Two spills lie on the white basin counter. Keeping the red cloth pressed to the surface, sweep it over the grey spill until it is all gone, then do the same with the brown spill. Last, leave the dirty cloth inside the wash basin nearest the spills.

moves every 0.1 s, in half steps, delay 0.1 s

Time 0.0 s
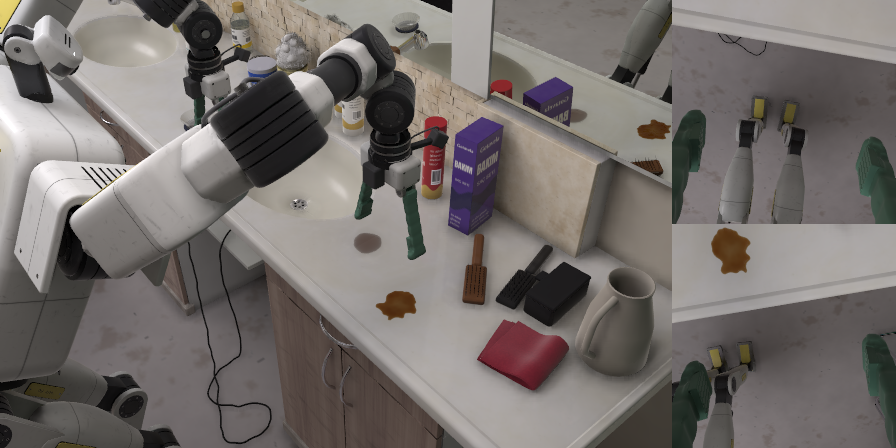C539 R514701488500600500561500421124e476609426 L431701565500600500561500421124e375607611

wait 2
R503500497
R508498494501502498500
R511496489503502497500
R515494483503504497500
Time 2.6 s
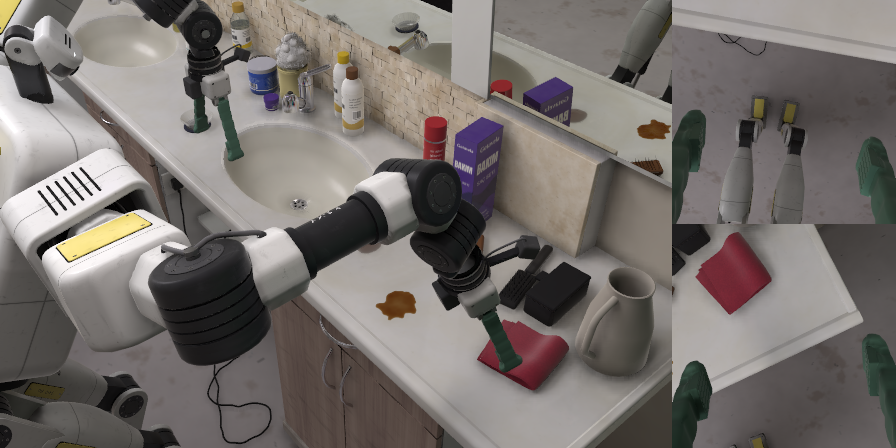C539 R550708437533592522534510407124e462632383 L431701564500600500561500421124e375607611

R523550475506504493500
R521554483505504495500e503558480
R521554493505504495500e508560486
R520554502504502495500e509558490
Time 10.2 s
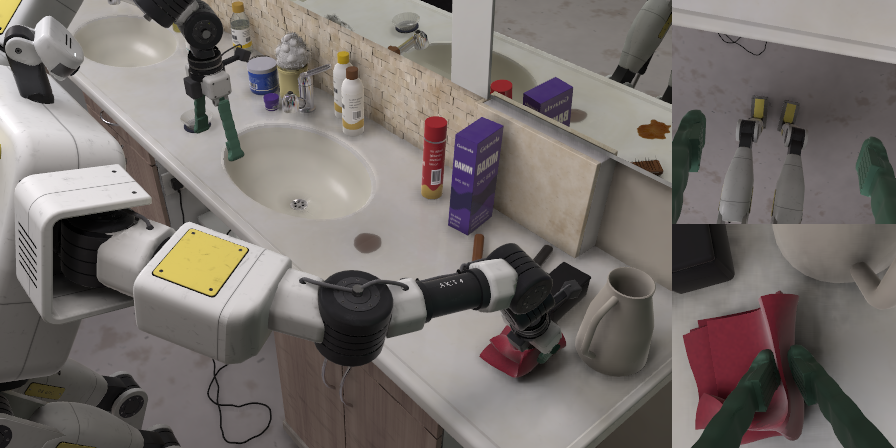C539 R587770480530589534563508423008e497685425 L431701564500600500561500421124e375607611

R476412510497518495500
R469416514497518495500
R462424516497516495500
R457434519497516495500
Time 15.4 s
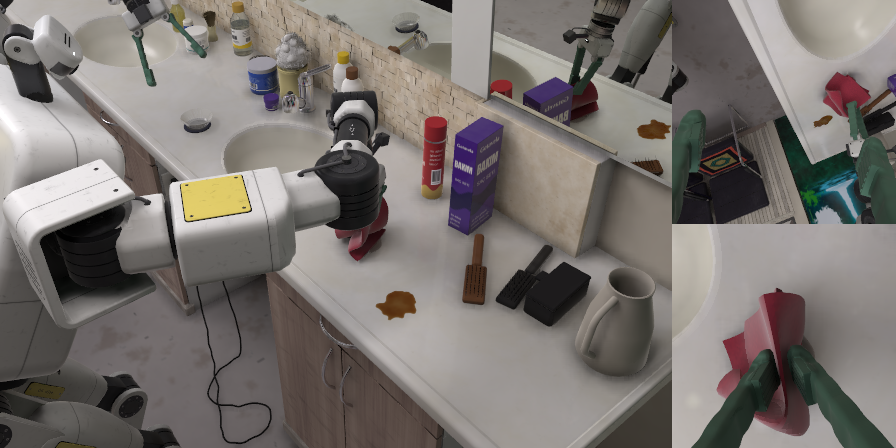C539 R509761576512595527590501456008e497672483 L398696637546578457589461525124e292648658

R498554499496500501500 L449518535485478496500
R499538498498498501500e496512513 L456518529486482498500
R501522498498498501500 L467514522490486499500
L477510514494490500500
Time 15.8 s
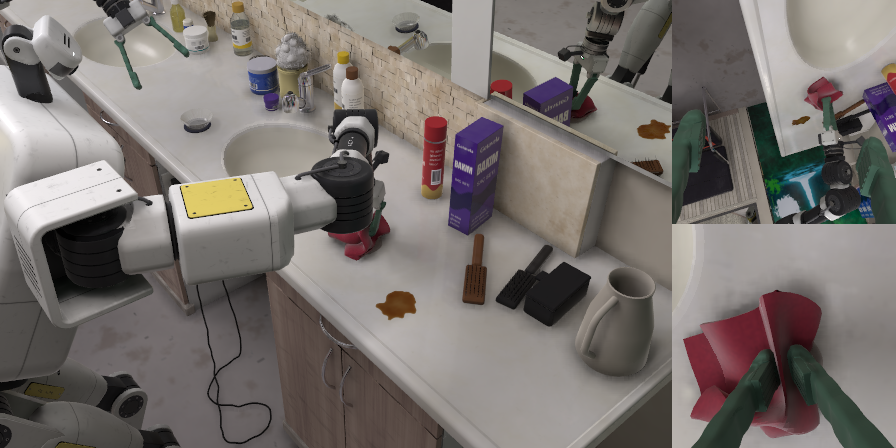C539 R509771576512596524590500457008e495678488 L388699644554572457583462541124e277658654

L488506507498494499500
hold
hold
hold
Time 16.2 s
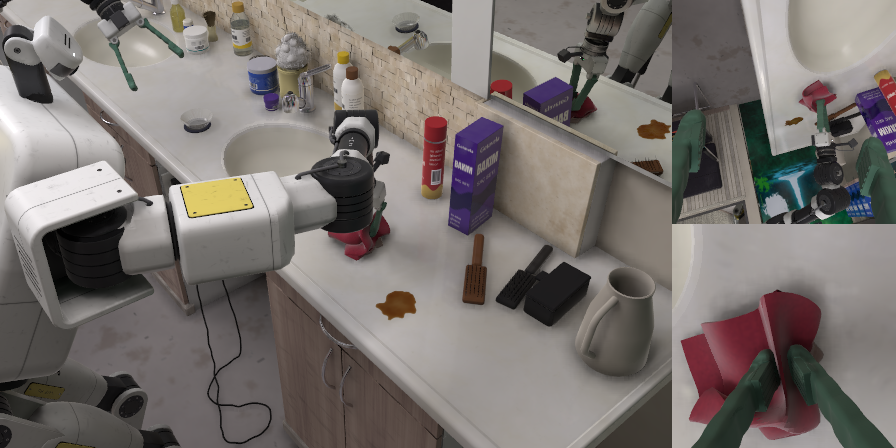C539 R509771576511596524590500457008e495678488 L385701646557570458580463546124e272661652

L502500501
hold
L502500501
hold
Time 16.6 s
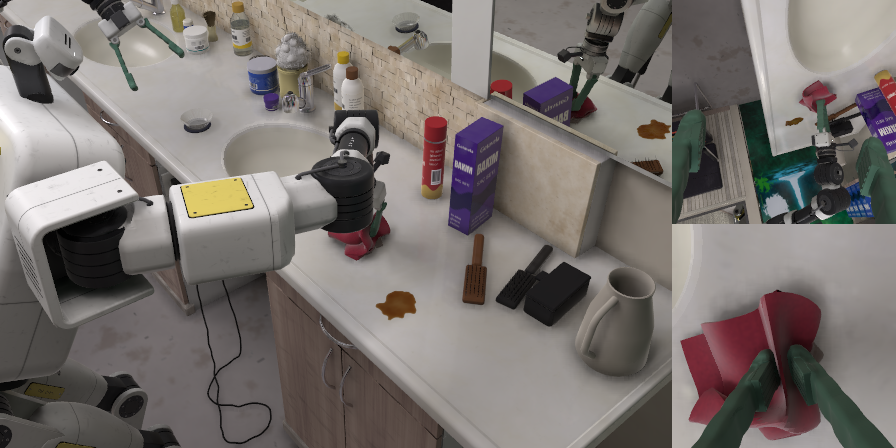C539 R509771576511597524590500457008e495678488 L385701646557571458580463546124e272661652

hold
hold
R499502512
R497504534
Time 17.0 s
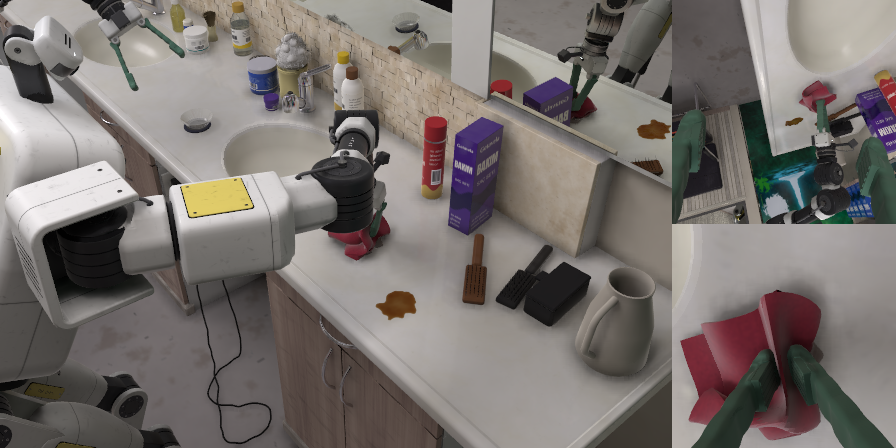C539 R509771576511597524590500457008e495678488 L385701646557571458580463546124e273661652

R481504538
R457504519
R451504488
R464506457 L501498498
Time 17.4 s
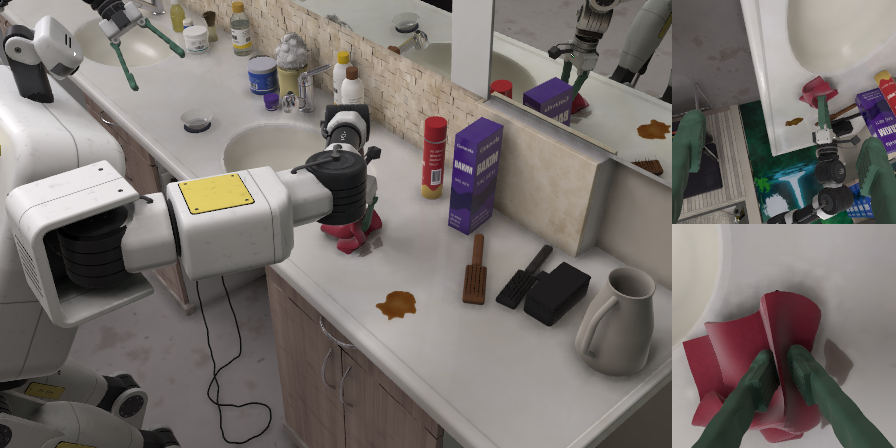C539 R503772582512597523590500457008e492679494 L385701646557571458580463546124e273661652

R490506441
R513506439
R535506448
R552506463
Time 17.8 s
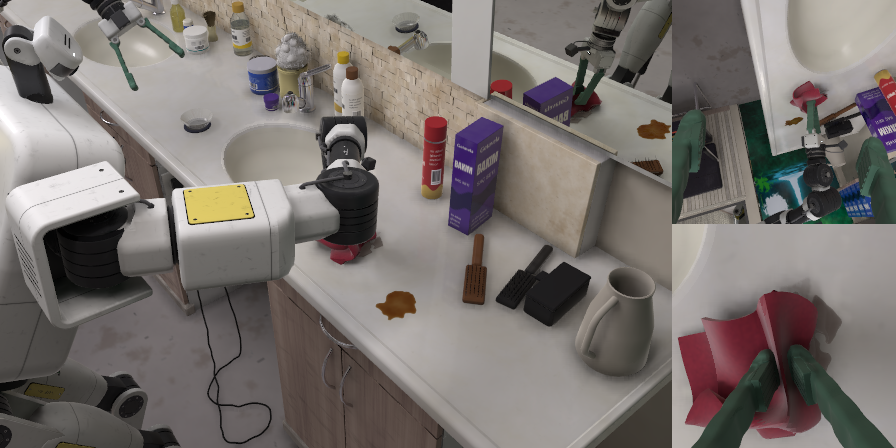C539 R502772571511596524590500457008e497680483 L385700646557571458580463546124e273661652

R561508484
R562508507
R555506528
R538506548
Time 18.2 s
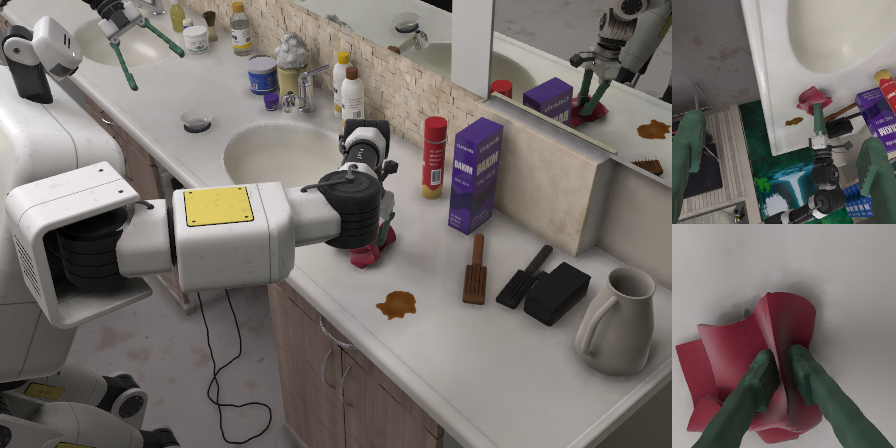C539 R513772569510597524590501457008e497680481 L385700646557571458580463546124e273661652

R519506559
R495506561
R471506552
R452506538
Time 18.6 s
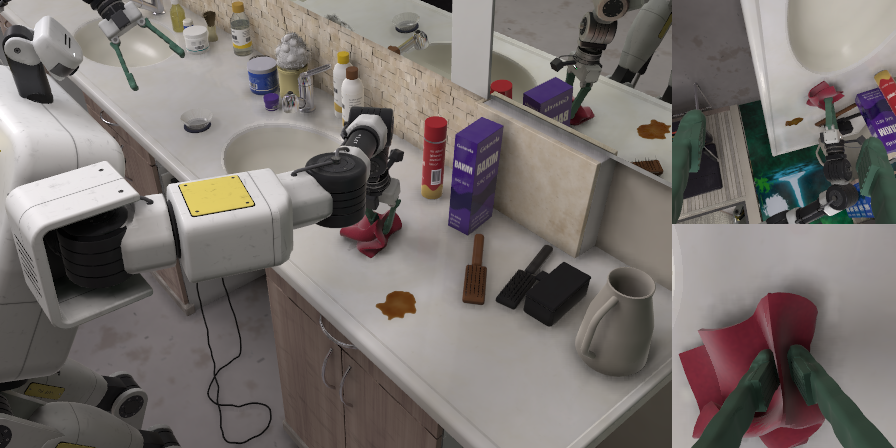C539 R516773581511597523590500457008e492680494 L385700646557571458580463546124e273661652

R441506517
R439506495
R445508472
R460508451
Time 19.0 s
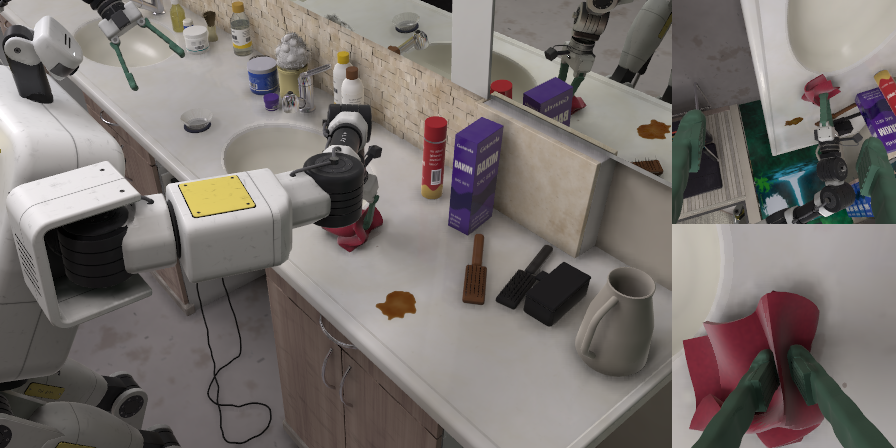C539 R504773584512596524590499457008e491681496 L385700646557571458580463546124e273661652

R481508441
R505508437
R527508447
R548508470
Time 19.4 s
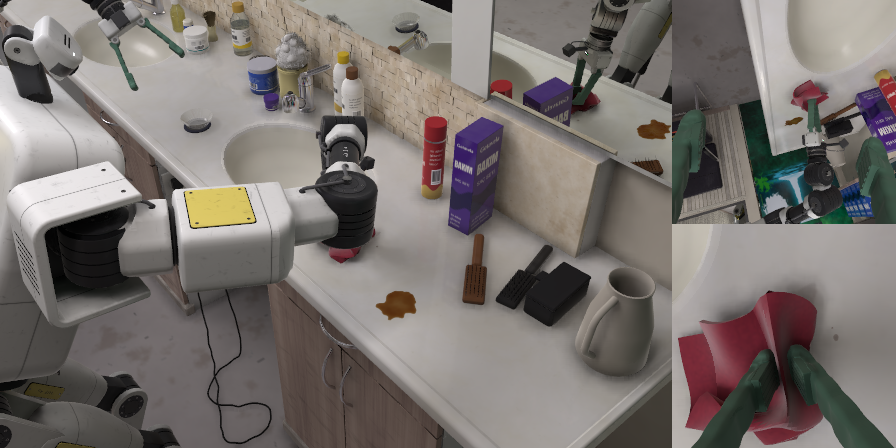C539 R501773572512596524590500457008e496683484 L385700646557570458580463546124e273661652

R548508501
R528508533
R510508538
R504506522
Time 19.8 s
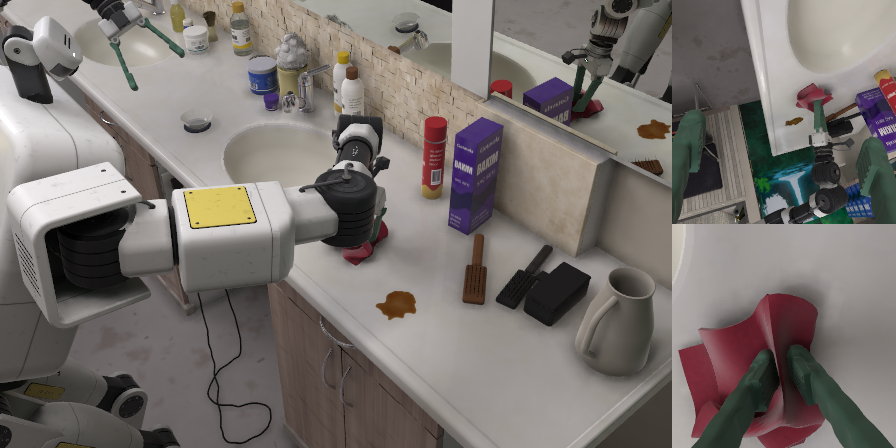C539 R508773574510597523590501457008e496683485 L386700646557571458580463546124e273661652

R502506507
hold
hold
R504482495
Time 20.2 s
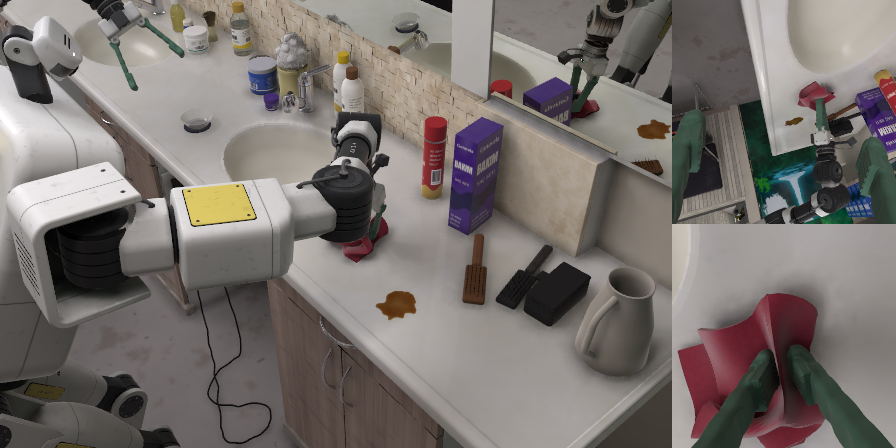C539 R509773576511597523590500457008e494683488 L385700646557571458580463546124e273661652

R506460487502502499500
R508436477505502497500
R509418467507502498500e520448450
R512414456507502498500e521434441
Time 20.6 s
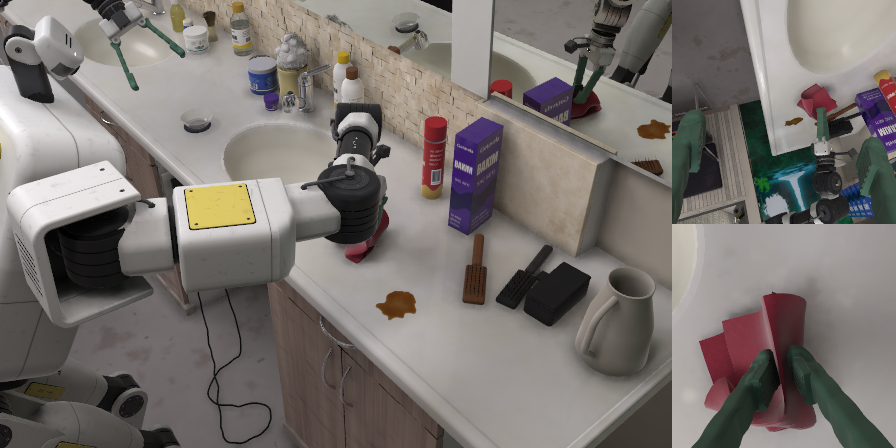C539 R510762572513596526590500456008e497679483 L386700646557571458580463546124e273661652

R515420446504500499500e518434436
R518430436504500499500e515442425
R520440427504502499500e511460416
R523454417504502499500e507480407
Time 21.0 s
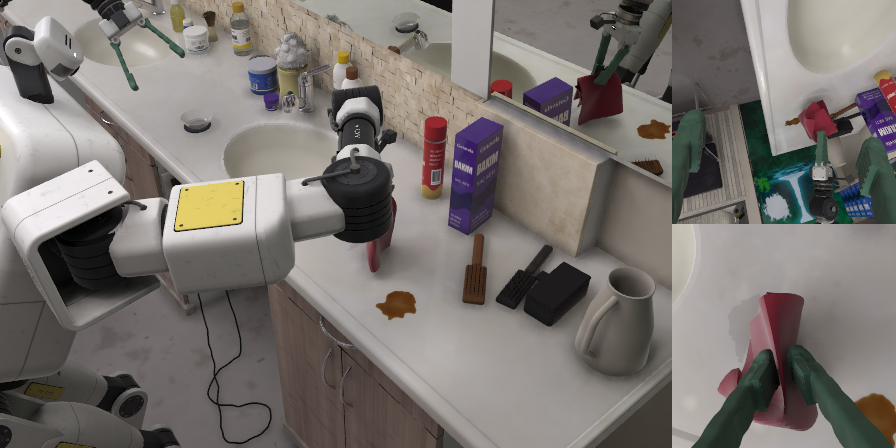C539 R513745560516594530590499455008e501665467 L385700646557570458580463546124e273661652

R525468409504502499500e503488401
R525480409505500497500
R524488413505500497500
R522496423504502499500
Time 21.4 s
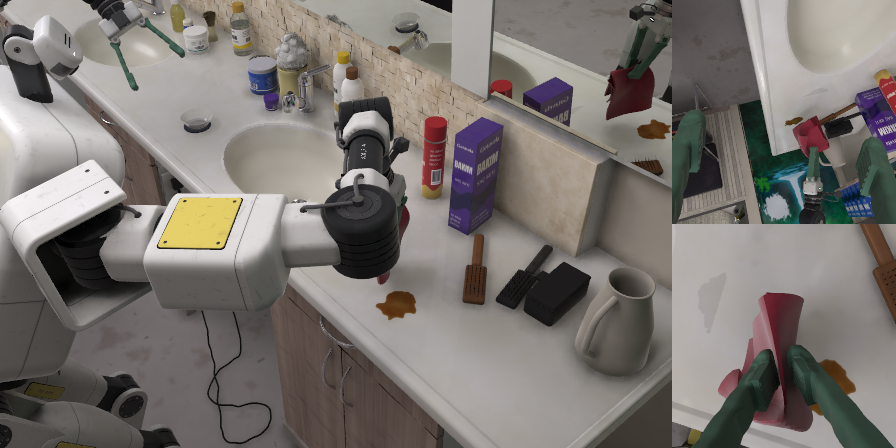C539 R519739540518592534589499455008e502662445 L385700646557571458580463546124e273661652

R520496437504502499500
R515498452
R509498467
R505500483500502500500
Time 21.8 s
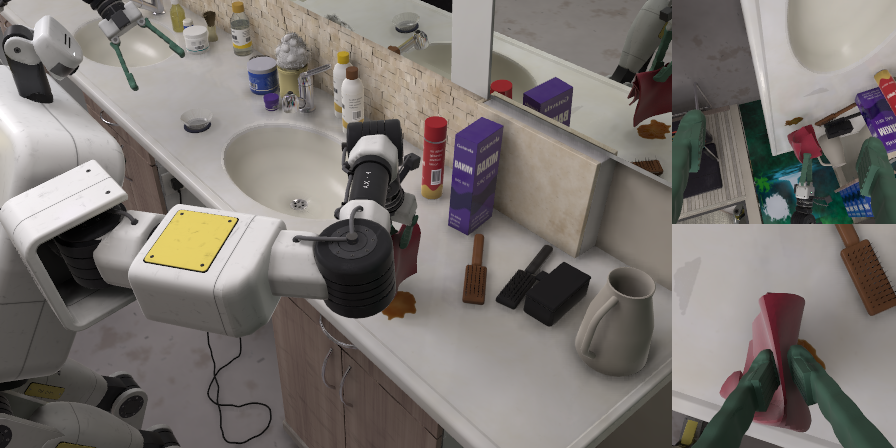C539 R523738527519591536589500454008e499664429 L386700646557571458580463546124e273661652

hold
R500500500
hold
hold
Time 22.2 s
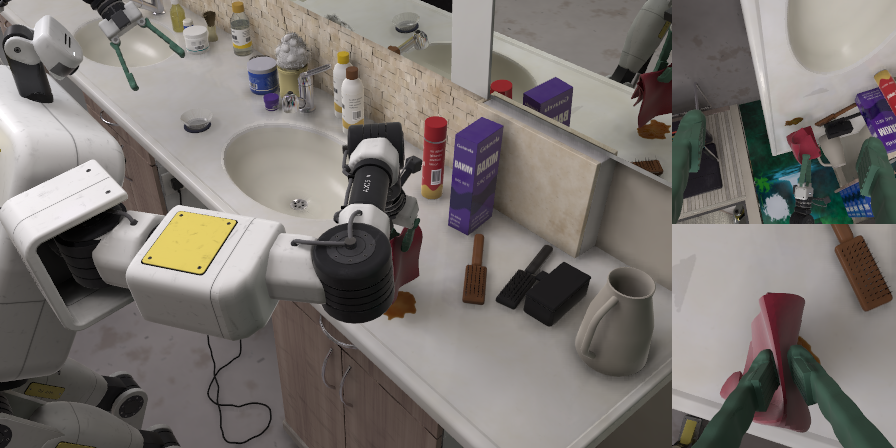C539 R523738526519591536589500454008e499665426 L386700646557571458580463546124e273661652

hold
hold
hold
hold
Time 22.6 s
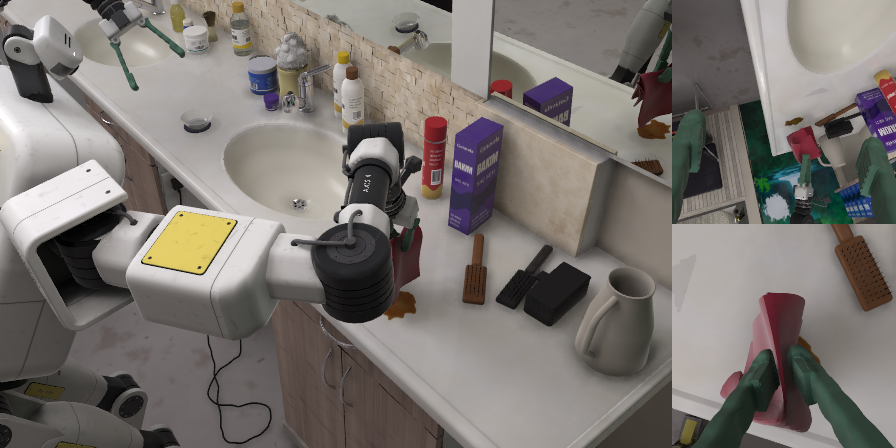C539 R523738526519591536589500454008e499664426 L386700646557571458580463546124e273661652

hold
hold
hold
hold
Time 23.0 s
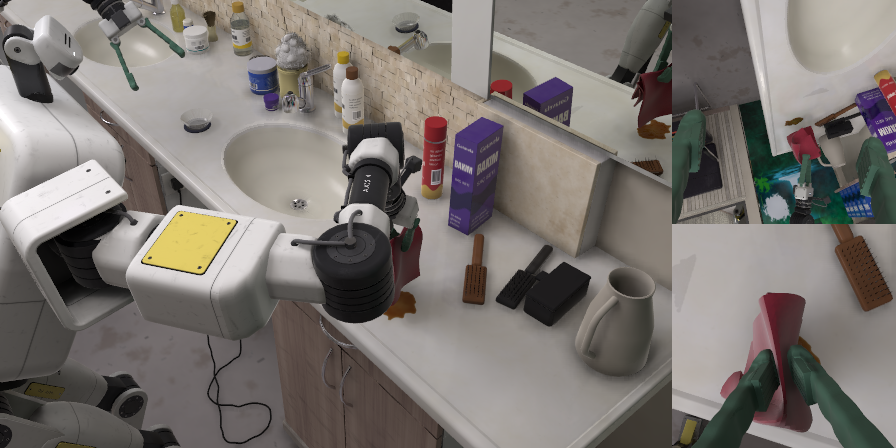C539 R523738526519591536589500454008e499664426 L386700646557571458580463546124e273661652

hold
hold
hold
hold
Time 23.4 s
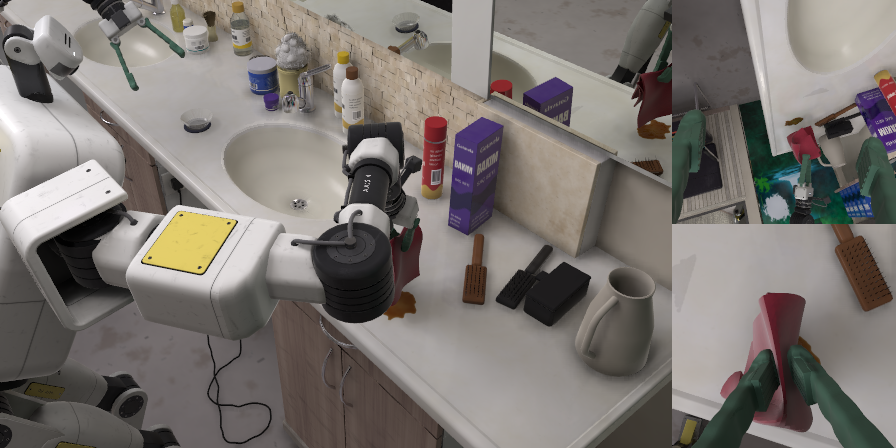C539 R523738526519591536589500454008e499664426 L386700646557571458580463546124e273661652

hold
R500520500499500502500
R500542500495500503500e504510509
R499564498493500504500e505514518
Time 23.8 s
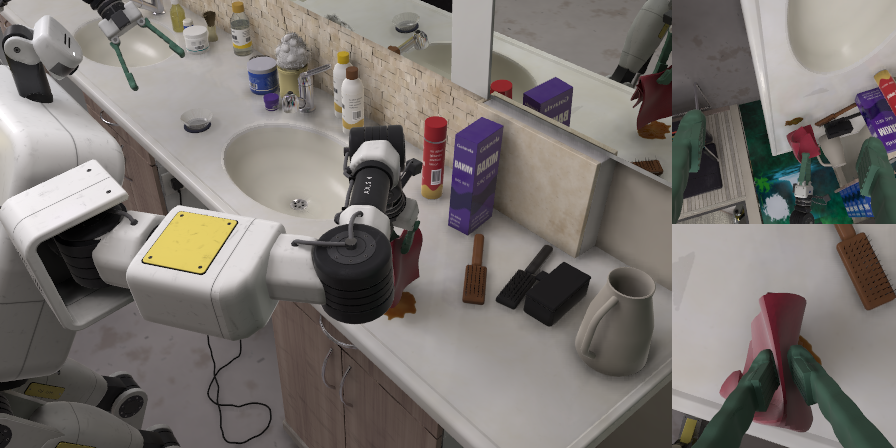C539 R523741526518592535589500454008e499665427 L385700646557571458580463546124e273661652

R498578499491500504500
R500584500491500504500
R499584498490500506500
R499570498493500504500
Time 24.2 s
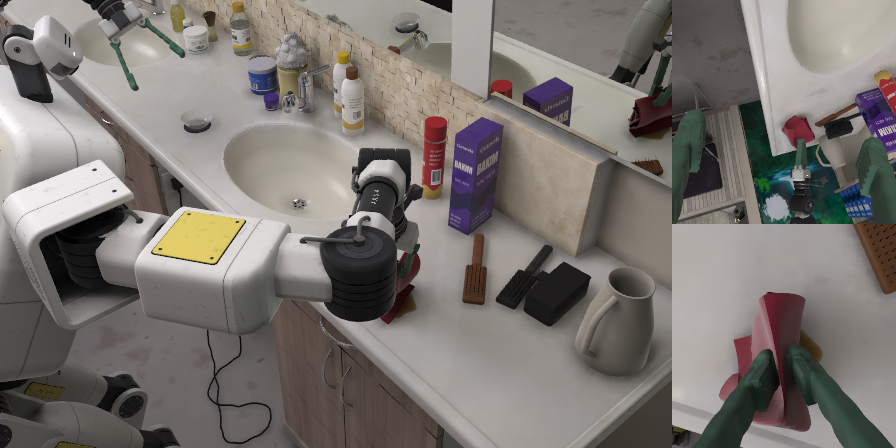C539 R523759525515595528589500454008e500670432 L386701646557571458580463546124e273661652

R499558498493500502500
R498542499495500503500e503512519
R498530499e502508515
R500516500498502501500e501502504
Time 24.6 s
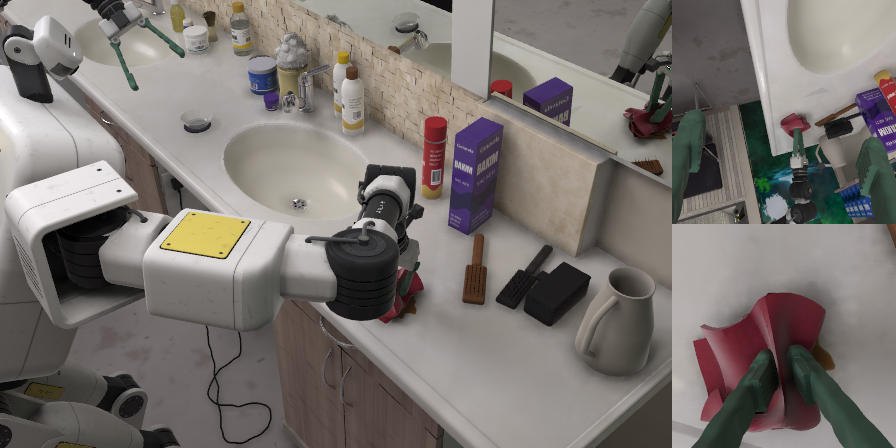C539 R523770525512596524589500455008e501675437 L385700646557571458580463546124e273661652

R500508500
R500504500500500500500
L500500500
hold
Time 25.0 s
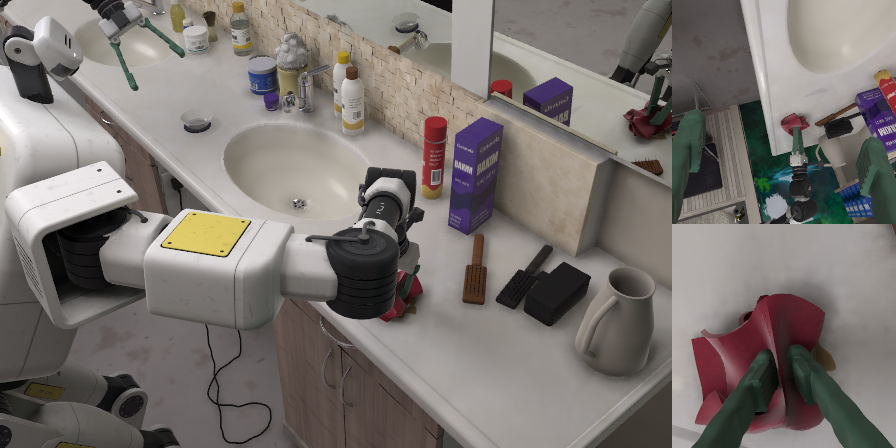C539 R523771525512596524589500454008e501676438 L385700646557571458580463546124e273661652

R501502504
R501502527
R497504547
R474504541
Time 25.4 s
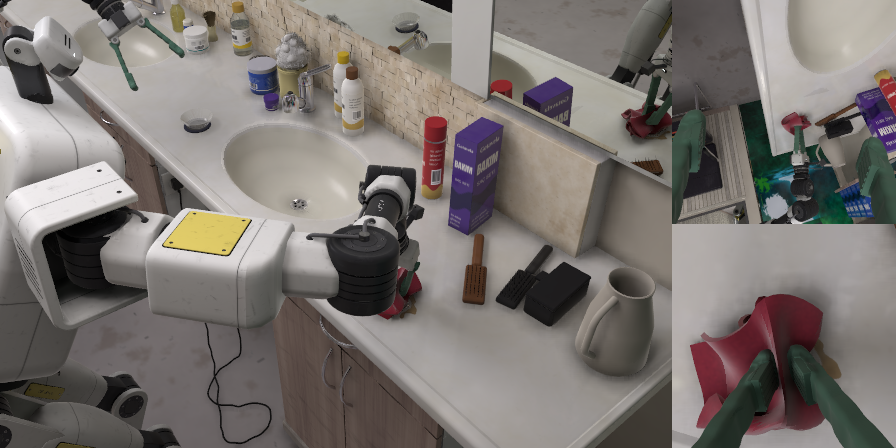C539 R523771528512596524589500454008e502676440 L385700646557571458580463546124e273661652

R451504518
R448504485
R458504457
R479506440
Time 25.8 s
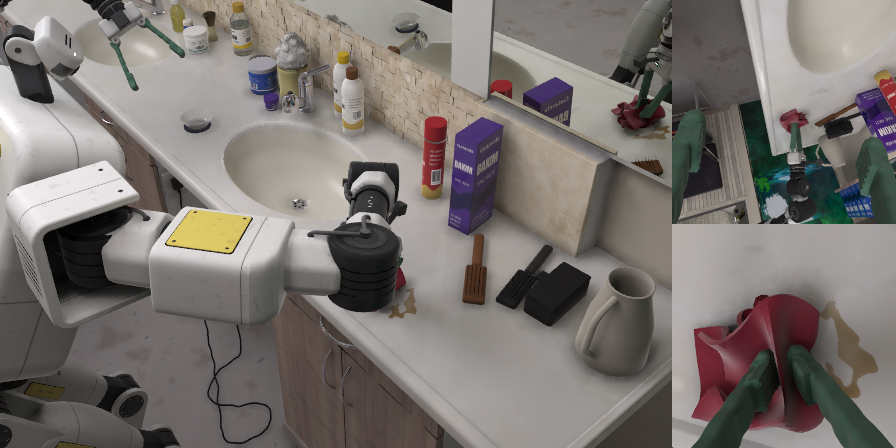C539 R515772531513596524589500454008e502677443 L385701646557571458580463546124e273661652

R503506437
R527506441
R543506450
R557506468
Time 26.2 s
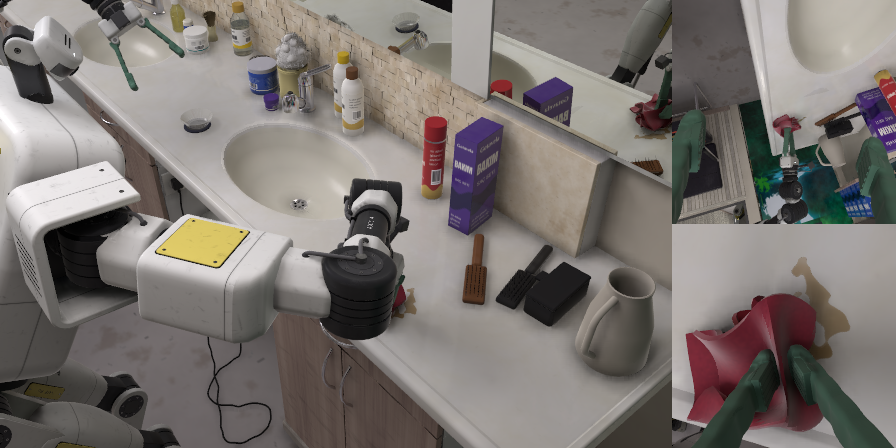C539 R516772518512596524589501454008e500678430 L385700646557570458580463546124e273661652

R564506487
R564508510
R558508529
R543506547
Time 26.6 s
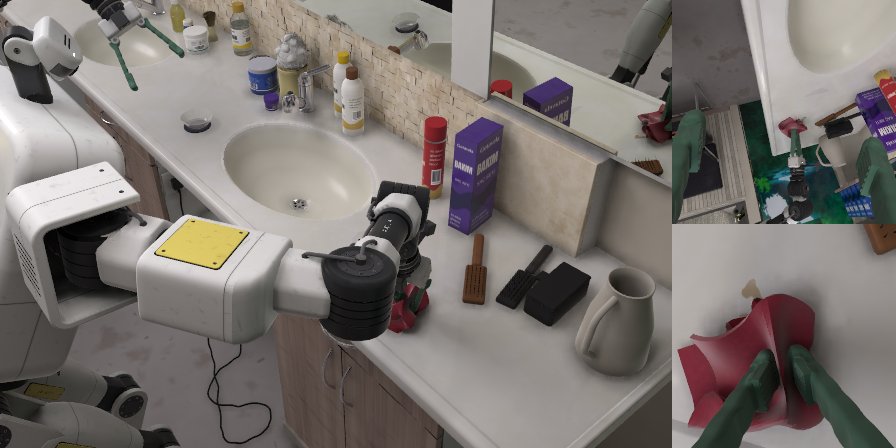C539 R529773517511597524589501454008e500678430 L385700646557571458580463546124e273661652

R525506559
R505506564
R485504562
R463506552
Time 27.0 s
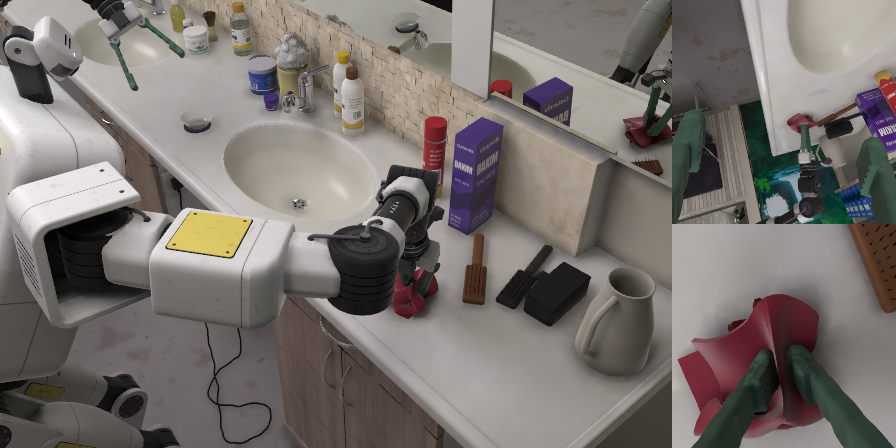C539 R533773527511597523589500454008e502679443 L385700646557571458580463546124e273661652

R447506539
R439506518
R434508498
R441506475
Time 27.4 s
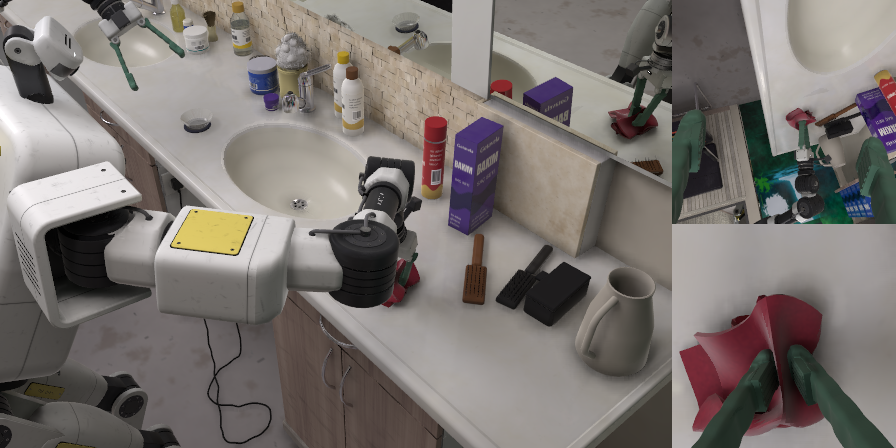C539 R521773535513596524589499454008e502680448 L385700646557571458580463546124e273661652

R450506457
R469508441
R487508434
R511508437
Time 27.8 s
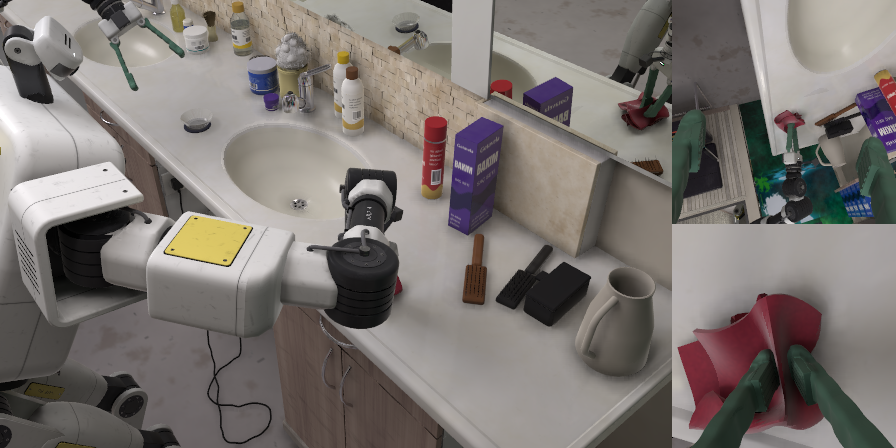C539 R512773526513596524589500454008e501681439 L385700646557570458580463546124e273661652

R532508447
R549508472
R556508499
R538508529
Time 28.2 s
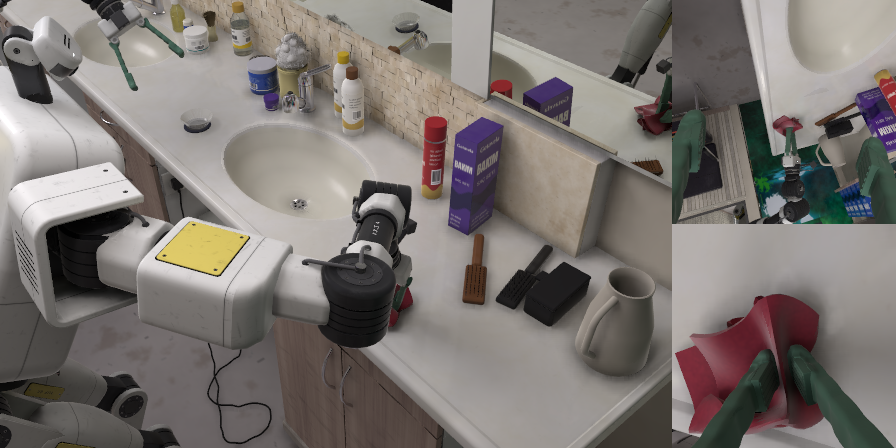C539 R520773518511596524589501454008e499681430 L385700646557571458580463546124e273661652

R512508545
R501506534
R498504514
R499506504
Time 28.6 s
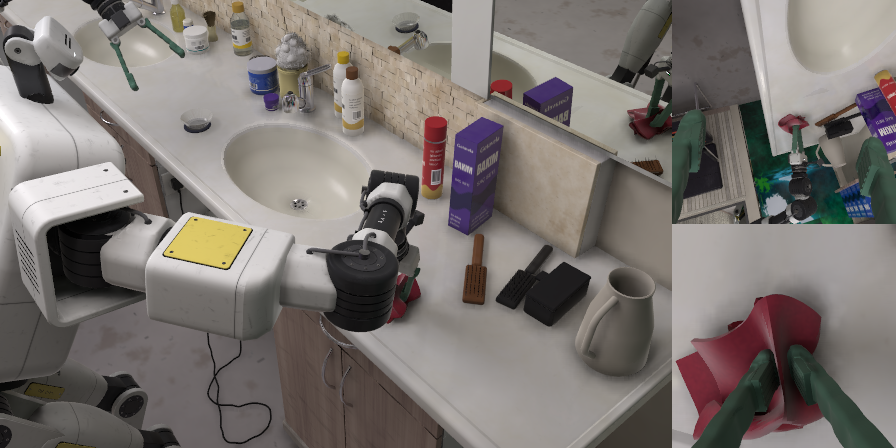C539 R523773525512597523589500454008e501681438 L385701646557571458580463546124e273661652

hold
R499498502
R497480510502498499500
R492462521507496498500
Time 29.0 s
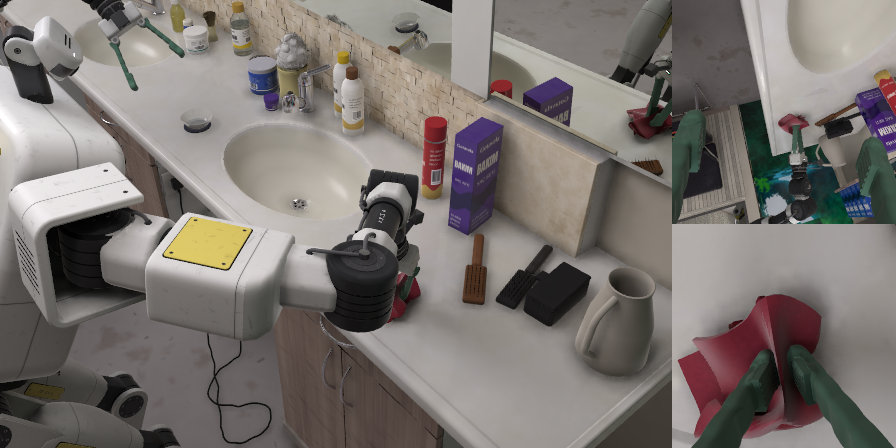C539 R522772525512596524589500454008e501681438 L385700646557571458580463546124e273661652

R488436530509494496500
R483416537512492495500
R479414546512490495500
R474418557512488495500e505466520
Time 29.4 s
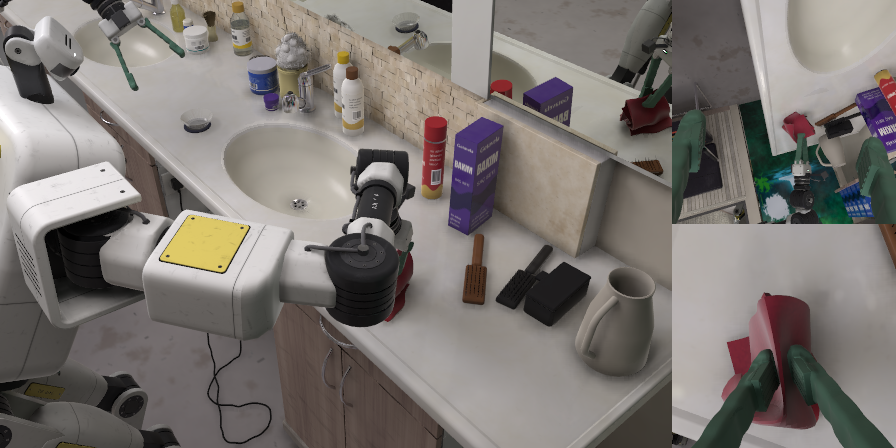C539 R519757532514594532591500459008e501677436 L385700646557571458580463546124e273661652

R469430568512482493500e505470526
R466440578513478491500
R462454583513474489500
R460466584514470487500
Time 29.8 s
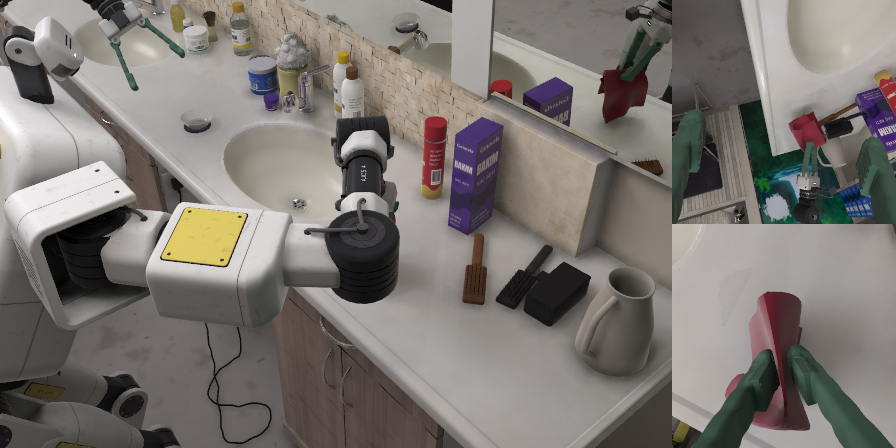C539 R512742548515589542596497472008e502671442 L385700646557571458580463546124e273661652

R460480584514468487500
R460488584512468487500e501504540
R460492584512468487500e500506544
R460492582514468485500e499512541
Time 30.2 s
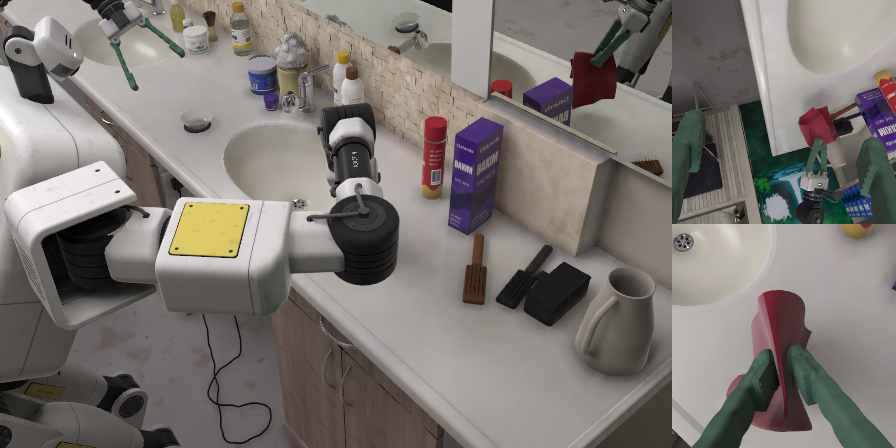C539 R503738567512584553599489495008e502672452 L386700646557571458580463546124e273661652

R464494575514472487500e498514537
R470494564511476491500e497512532
R476498547508482492500e497510526
R482498534506488493500
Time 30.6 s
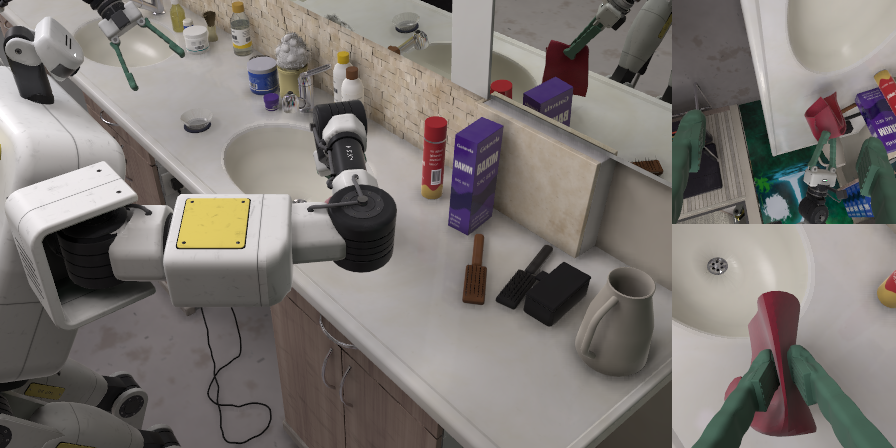C539 R495737583507578562597481513008e502674461 L385700646557571458580463546124e273661652

R491500518503492497500
hold
R501500498
hold
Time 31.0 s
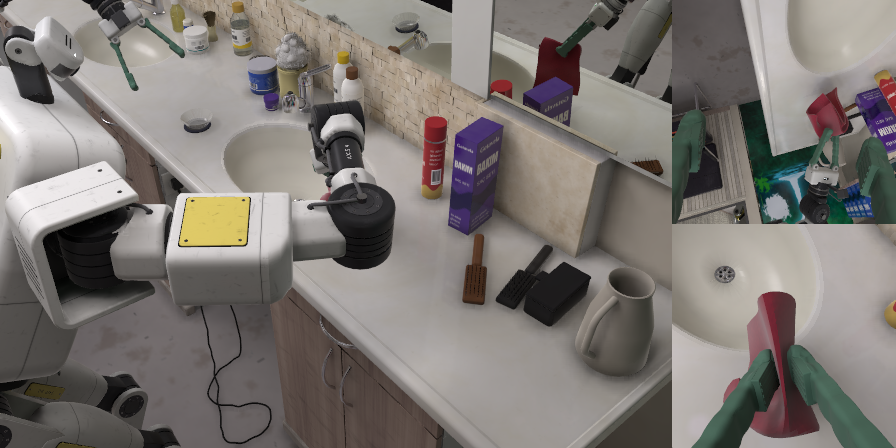C539 R494737586506577564596478517008e502675464 L385700646557571458580463546124e273661652

hold
hold
hold
hold
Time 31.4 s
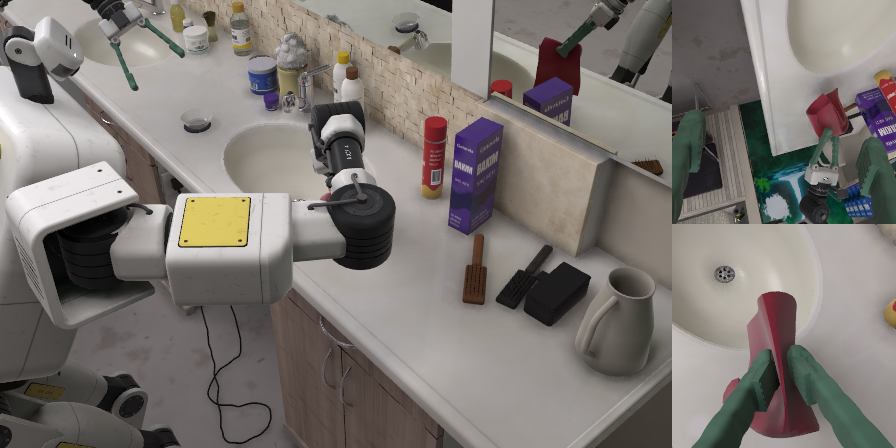C539 R494737586506577564596478517008e502675464 L385700646557571458580463546124e273661652

hold
hold
hold
hold
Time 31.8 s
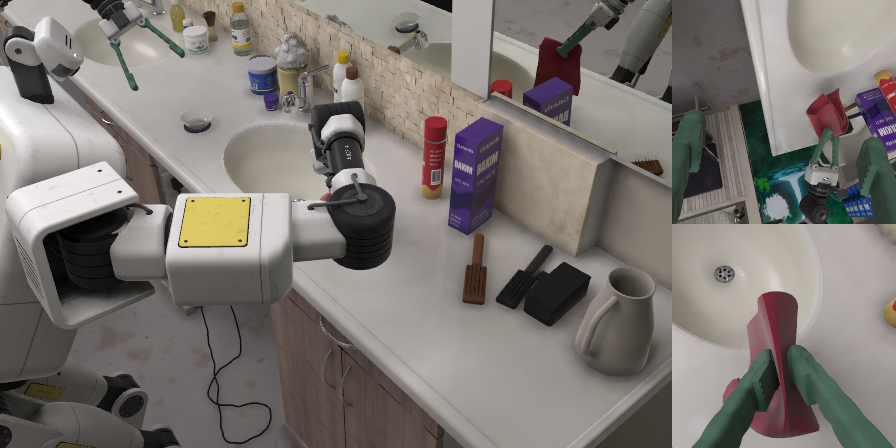C539 R494737586506577564596478517008e502675464 L385700646557571458580463546124e273661652

hold
hold
hold
hold
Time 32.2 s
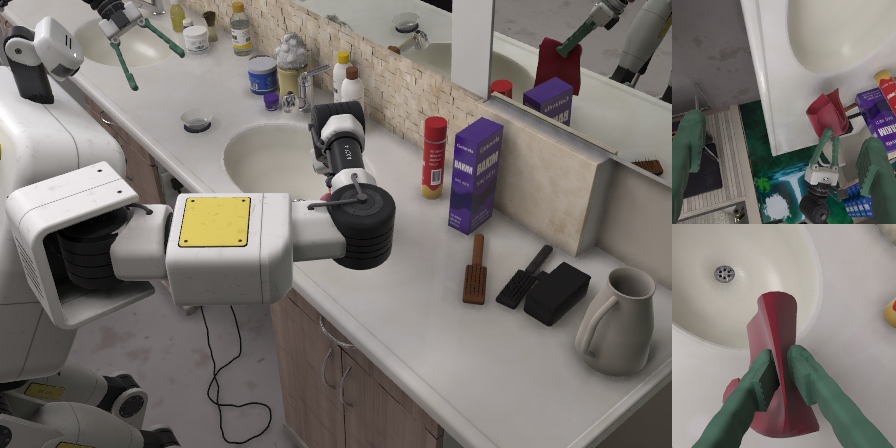C539 R494737586506577564596478517008e502675464 L385700646557571458580463546124e273661652

hold
hold
hold
hold
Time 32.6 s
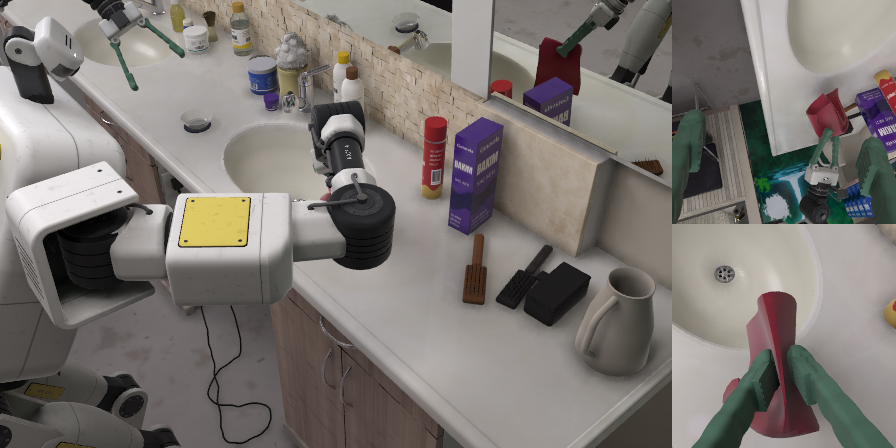C539 R494737586506577564596478517008e502675464 L385700646557571458580463546124e273661652

hold
R490500522502490494500
R477500545505482489500
R467502566506478485500
